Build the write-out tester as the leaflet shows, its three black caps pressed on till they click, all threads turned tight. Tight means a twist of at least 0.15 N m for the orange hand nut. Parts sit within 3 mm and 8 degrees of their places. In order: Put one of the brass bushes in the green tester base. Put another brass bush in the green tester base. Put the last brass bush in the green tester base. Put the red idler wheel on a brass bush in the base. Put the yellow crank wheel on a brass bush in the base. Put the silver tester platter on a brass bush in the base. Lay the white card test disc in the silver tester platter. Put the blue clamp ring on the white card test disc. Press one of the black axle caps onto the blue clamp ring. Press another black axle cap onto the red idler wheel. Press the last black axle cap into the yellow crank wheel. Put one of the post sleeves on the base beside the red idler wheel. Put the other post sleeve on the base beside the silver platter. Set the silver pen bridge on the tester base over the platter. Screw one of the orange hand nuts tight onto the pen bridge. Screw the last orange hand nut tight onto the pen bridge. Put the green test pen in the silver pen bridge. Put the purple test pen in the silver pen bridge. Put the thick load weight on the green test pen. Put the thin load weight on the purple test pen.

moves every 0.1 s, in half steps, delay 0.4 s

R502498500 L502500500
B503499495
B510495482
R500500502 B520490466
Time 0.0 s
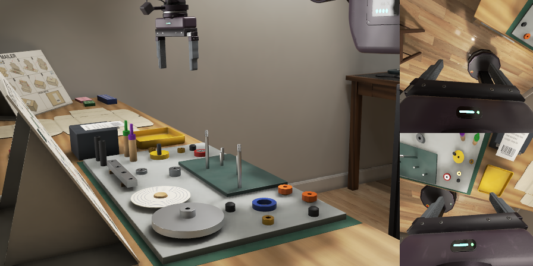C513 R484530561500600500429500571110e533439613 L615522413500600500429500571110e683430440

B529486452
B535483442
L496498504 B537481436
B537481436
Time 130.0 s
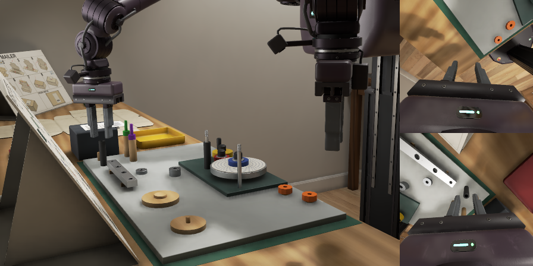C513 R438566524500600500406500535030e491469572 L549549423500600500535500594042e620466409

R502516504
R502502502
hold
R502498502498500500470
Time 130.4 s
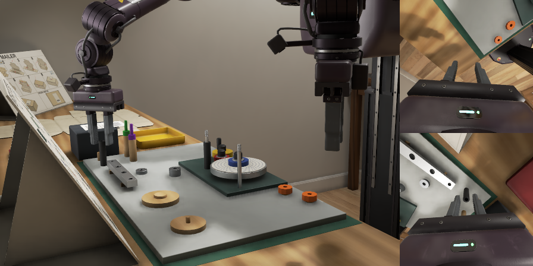C513 R438571524500600500406500535030e491474571 L549549423500600500535500594042e620467409

hold
hold
hold
hold
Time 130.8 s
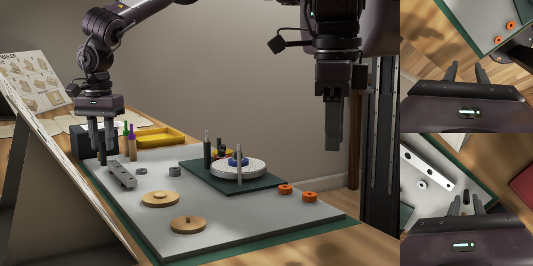C513 R438573524500600500406500535030e491475571 L549549423500600500535500594042e620466409

hold
hold
hold
hold
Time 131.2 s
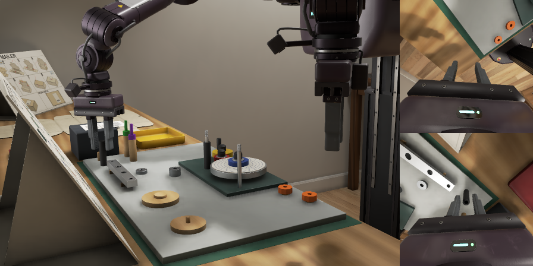C513 R438573524500600500406500535016e491475571 L549549423500600500535500594042e620466409

hold
R504474502
R506450500
R519442493
R538446479500500500500
R561458462
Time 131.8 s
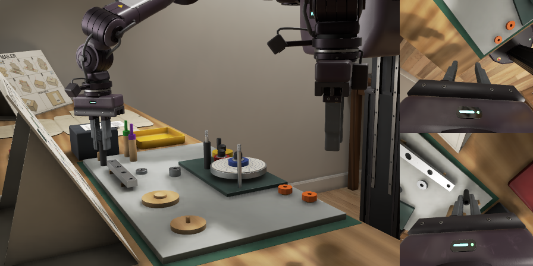C513 R438571524500600500406500535015e491474572 L549549423500600500535500594042e620466409

R580472450
R586476444
R588476444
R588476444e508482471
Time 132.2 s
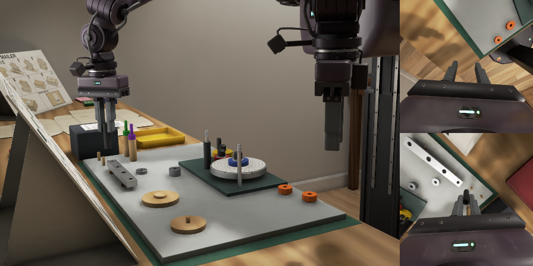C513 R444561520499600500406500535015e491468574 L549549423500600500535500594042e620466409

R586476444e513474461
R586476444e515478457
R588476442e517480455
R588476444e522474449
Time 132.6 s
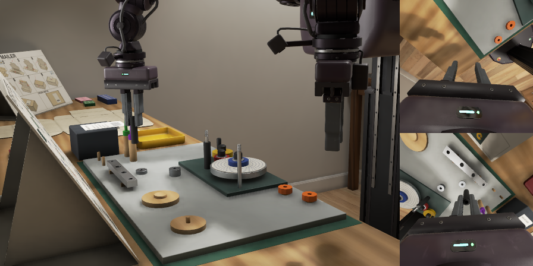C513 R465555506499600500406499535015e492463572 L549549423500600500535500594042e620466409

R586478446e524480448
R586478444e528482446
R586476444e534478440
R586474444e536484440
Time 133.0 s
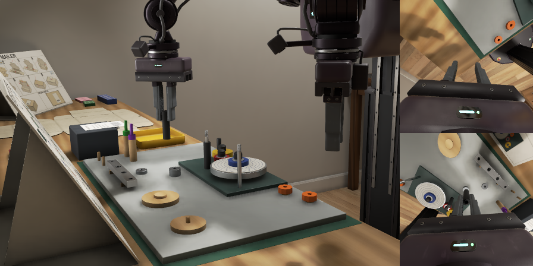C513 R482550494499600500406499535015e495459565 L549549423500600500535500594042e620466409

R584478446e536494442
R574486453e534500448
R559496464
R536512478
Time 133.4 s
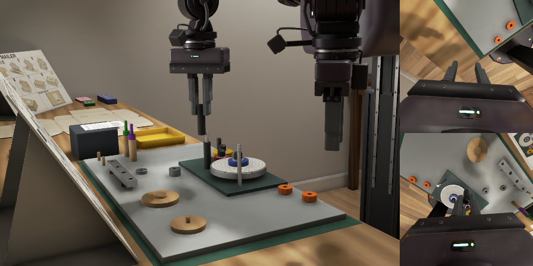C513 R503545479499600500406499535015e503453550 L549549423500600500535500594042e619466409

R515524493
R504518500
hold
hold
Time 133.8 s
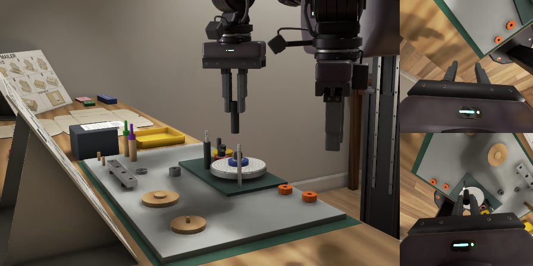C513 R516544470499600500406499535015e508453541 L549549423500600500535500594042e619466409

hold
hold
hold
hold
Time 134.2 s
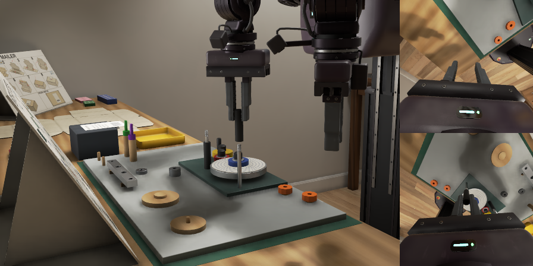C513 R517547470500600500406500535015e508455541 L549549423500600500535500594042e619466409

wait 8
R500498504
hold
hold
hold
hold
hold
hold
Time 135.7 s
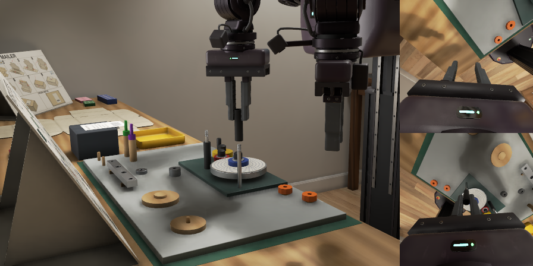C513 R516547470500600500406500535015e508455541 L549549423500600500535500594042e619466409

R500500502
R500502502
R502504504
R502508504
R502510504
R502510502
R502510502
R502510502
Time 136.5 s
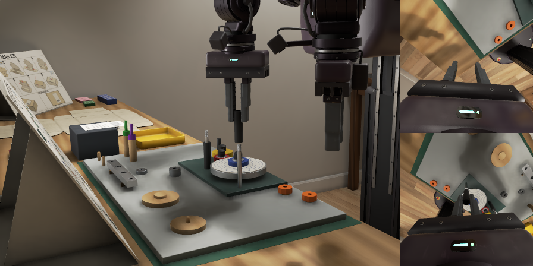C513 R516548470499600500406499535015e508456541 L549549423500600500535500594042e619466409

R500510504
R500508504
R500504502
R502502502
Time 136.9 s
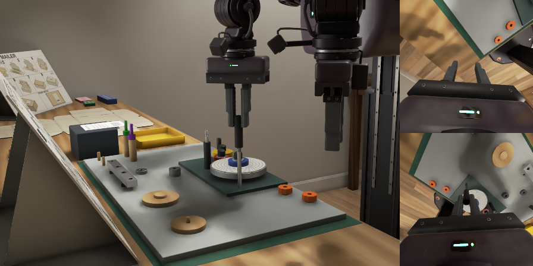C513 R516551470500600500406500535015e508457540 L549549423500600500535500594042e619466409

hold
hold
R500500502
hold
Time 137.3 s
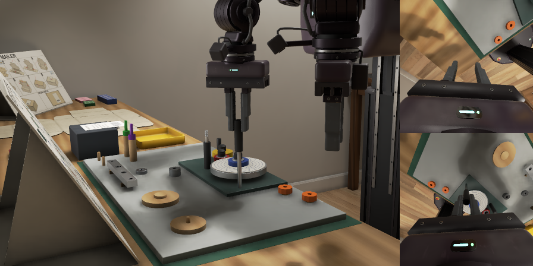C513 R516552470500600500406500535015e508458540 L549549423500600500535500594042e619466409

hold
R502500502500500500500
hold
R502502504
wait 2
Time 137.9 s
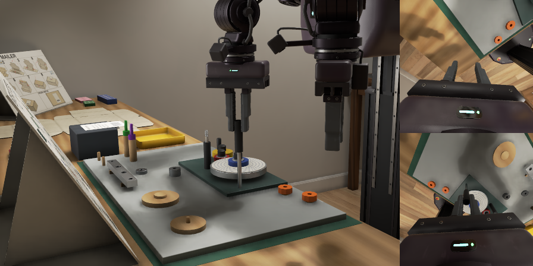C513 R516552470500600500406500535015e508458540 L549549423500600500535500594042e619466409

R500502504
hold
hold
R502504504
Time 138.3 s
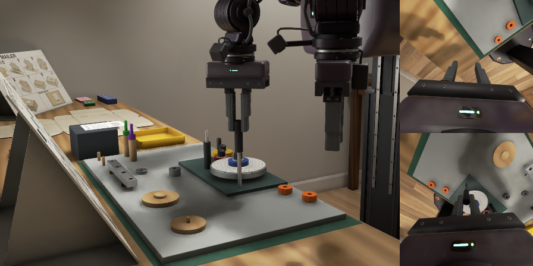C513 R516552470500600500406500535015e508458540 L549549423500600500535500594042e619466409

R502508504
R502510504
R500498502
hold
R502500502
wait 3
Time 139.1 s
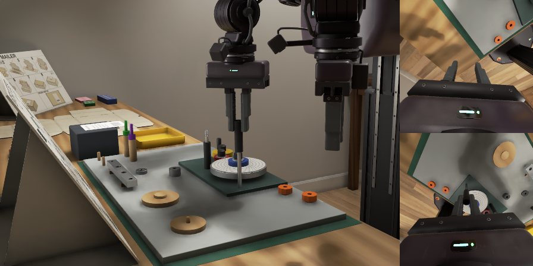C513 R516552470500600501406500535015e508458540 L549549423500600500535500594042e619466409

hold
R502498504
hold
R500498502
R500500502
hold
R502500502
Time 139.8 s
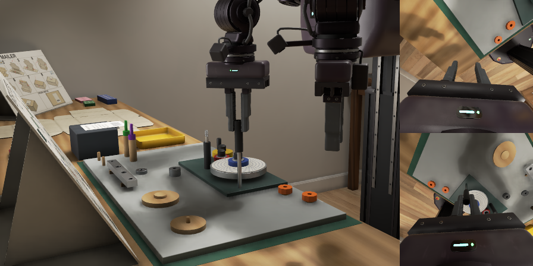C513 R516552470500600500406500535015e508458540 L549549423500600500535500594042e619466409

hold
hold
hold
R502500504
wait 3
R500498504
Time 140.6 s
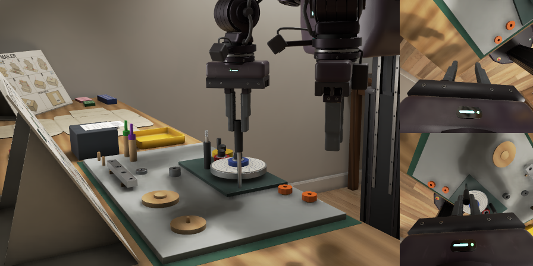C513 R516552470500600500406500535015e508458540 L549549423500600500535500594042e619466409

hold
R500500502
hold
hold
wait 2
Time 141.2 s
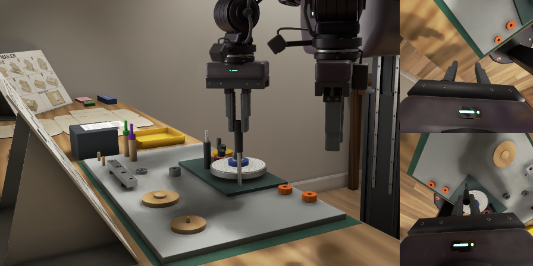C513 R516552470500600500406500535015e508458540 L549549423500600500535500594042e619466409

R502502502
R502506502
hold
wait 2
R502520504
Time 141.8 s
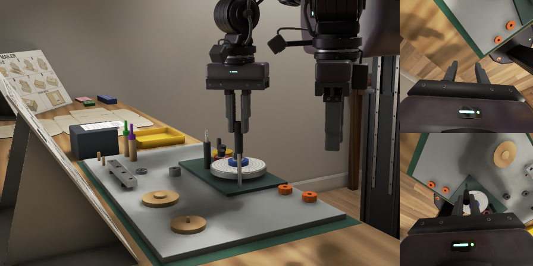C513 R516553470500600500406500535015e508459539 L549549423500600500535500594042e619466409

R502542504
R500556502
R500562502
R502552502
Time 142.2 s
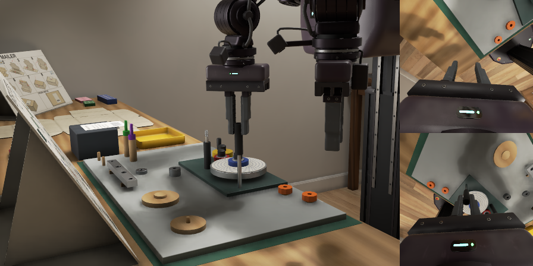C513 R516554470500600500406500535015e508459539 L549549423500600500535500594042e619466409

R500538502498500500510
R500520502500500500508
hold
hold
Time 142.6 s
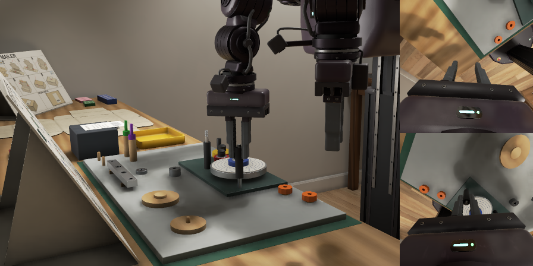C513 R516568470500600501406500535015e507468537 L549549423500600500535500594042e619466409

hold
R502498504
hold
hold
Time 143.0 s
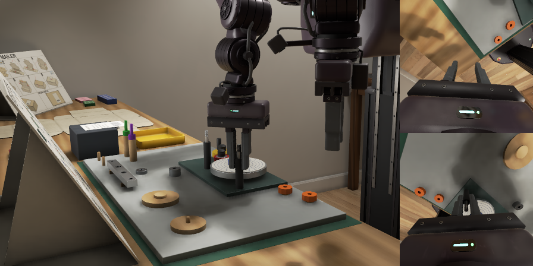C513 R516571470500600501406500535022e508470536 L549549423500600500535500594042e619466409

hold
R502474502e502478502
R500446502498498500513
R496430504
R489430509500496500500
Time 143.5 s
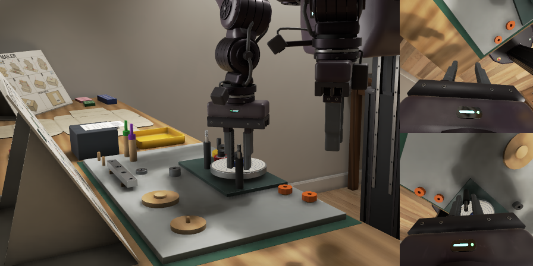C513 R516571470500600501406500535023e508470537 L549549423500600500535500594042e619466409

R463460519500486500500
R434494531500476500500
R413516540500470500500
R405522543500466500500e484498525
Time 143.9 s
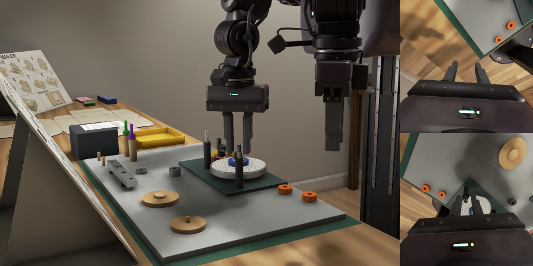C513 R515559470500600500406500534024e507461540 L549549423500600500535500594042e619466409

R403524545500464500500e486498523
R405522543500466500500
R405524543500466502500
R405524545500464502500e485528515
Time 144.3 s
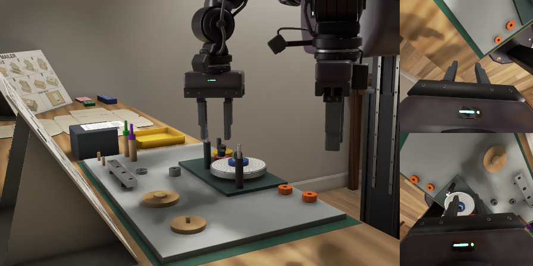C513 R500559477500600500401500515036e502459547 L549549423500600500535500594042e619466409

R403522545500464500500e483544515
R405524543500466500500e485554509
R413528542500468502500e494554498
R427530535500472502500e501550488
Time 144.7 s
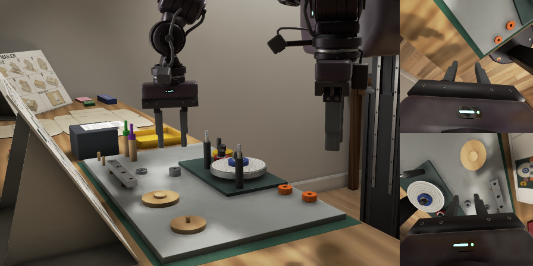C513 R481563485500600500400500491036e500460551 L549549423500600500535500594042e619466409

R456532523500484502500e503544484
R485532511500494502500e505538486
R500520504
hold
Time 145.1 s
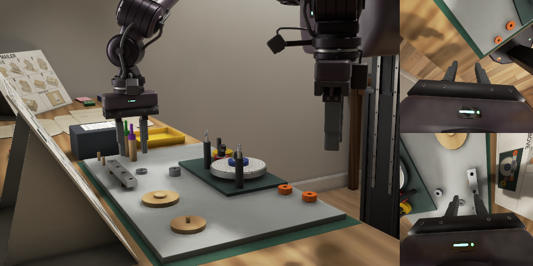C513 R457570495500600500407500463036e497473553 L549549423500600500535500594042e620466409

R502498502498500500500
hold
hold
hold
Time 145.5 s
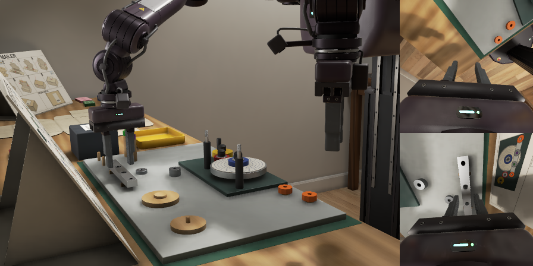C513 R453576497500600500409500458036e497477552 L549549423500600500535500594042e620466409

hold
hold
hold
R504498502
hold
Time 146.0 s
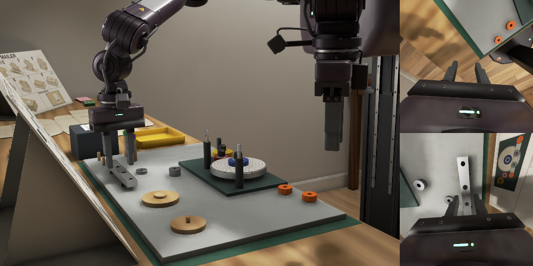C513 R453576497500600500409500458036e497477552 L549549423500600500535500594042e619466409

hold
R502498504
hold
R502504504
R502514504
R504520504
R502520504
R502514504
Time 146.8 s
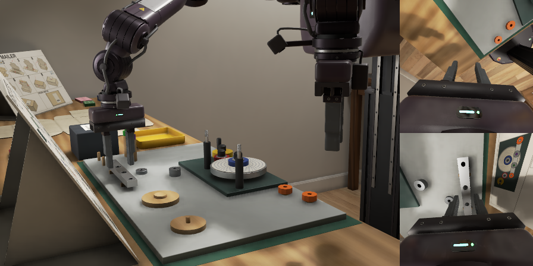C513 R453576497500600500409500458036e497477552 L549549423500600500535500594042e619466409

hold
R502500504
hold
R502498504500500500464
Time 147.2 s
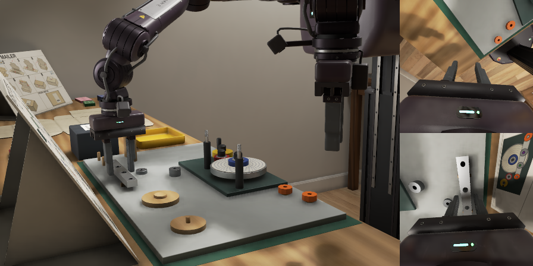C513 R453581497500600500409500458036e498480551 L549549423500600500535500594042e619466409

hold
hold
hold
hold
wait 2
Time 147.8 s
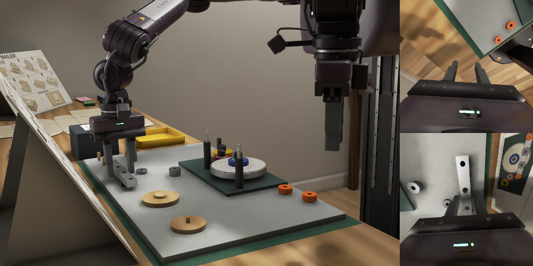C513 R453581497500600500409500458033e498481551 L549549423500600500535500594042e619466409

hold
R514478501
R530458498
R559450494
R589450488
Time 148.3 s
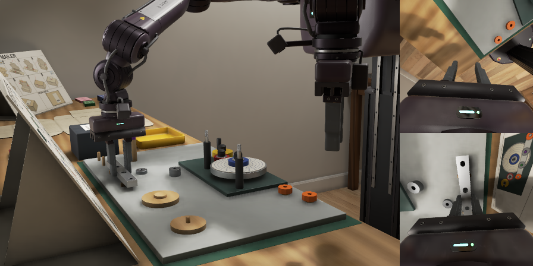C513 R453581497500600500409500458021e498481551 L549549423500600500535500594042e619466409

R601450487
R599452485
R599452483
R601452483
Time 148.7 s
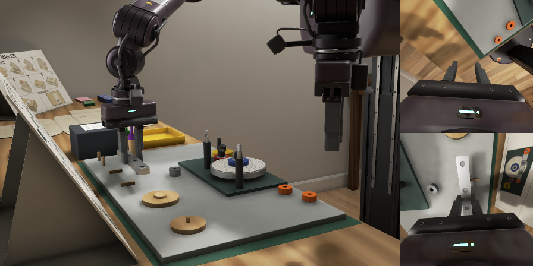C513 R466571495500600500409500458021e495472558 L549549423500600500535500594042e620466409

R599452485e511466485
R597454485e518458475
R587464486e518464477
R571478491e518470477
